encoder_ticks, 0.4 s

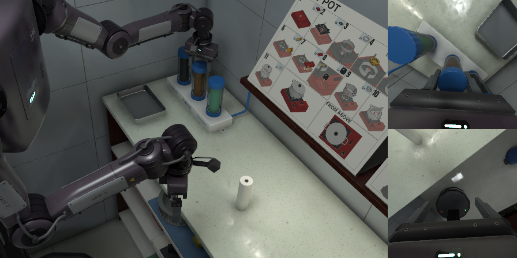R joints 8 -4 -27 98 -1 -107 28, 442 -29 175, 0 0 -100, 0 -100 0, 110. L joints 35 30 33 44 -47 -88 -112, 515 581 155, 0 0 -100, -90 43 0, 56. Torso joints 891. Base. Camera 437 -746 1082, 4 74 -67, 100 -1 5
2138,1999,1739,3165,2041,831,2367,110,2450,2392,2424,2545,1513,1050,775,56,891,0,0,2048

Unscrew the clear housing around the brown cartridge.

2138,1999,1739,3164,2041,831,2367,110,2421,2340,2438,2624,1765,1010,1128,47,891,0,0,2048
